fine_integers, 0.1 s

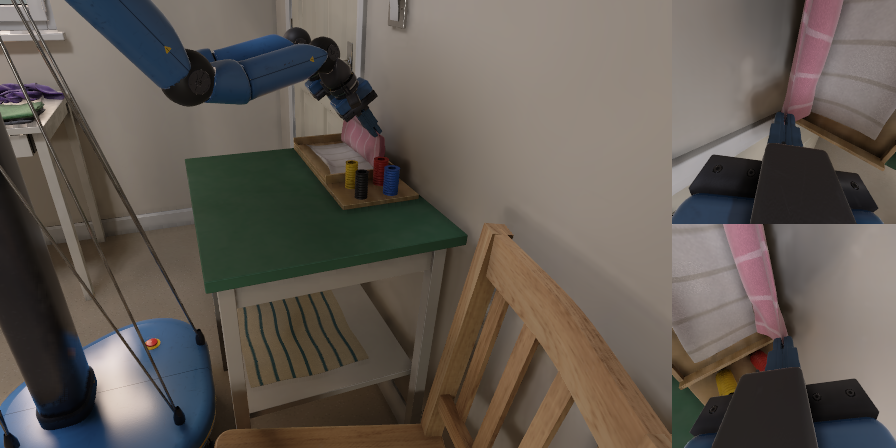R 713 -7 925, 60 0 -80, 80 1 60, 3. L 714 217 924, 60 0 -80, -80 0 -60, 3. Base. Camera 259 -992 1251, 30 82 -48, 94 -33 1
71282,-655,92484,18487,18565,6069,279,71375,21669,92382,-18507,18611,-6130,289,0,0,0

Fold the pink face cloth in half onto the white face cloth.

69252,-645,90915,18238,18336,6315,544,69250,21713,90812,-18305,18385,-6458,599,7,5,1
